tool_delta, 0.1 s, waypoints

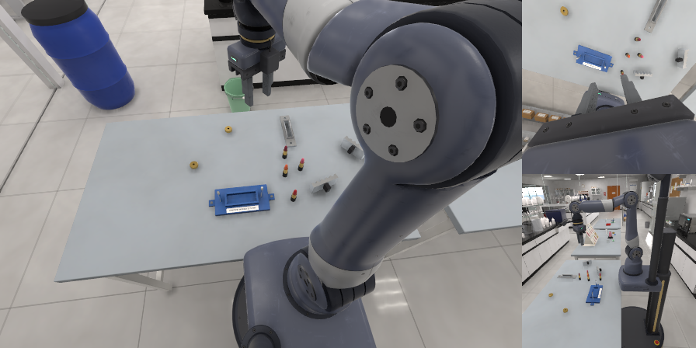R -7 343 425, 0 100 -1, 74 1 67, 44. Base. Head -7 58. Camera 735, 0 85 52, 100 0 0

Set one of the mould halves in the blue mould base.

R462588579499500455498 B500500500 E498496
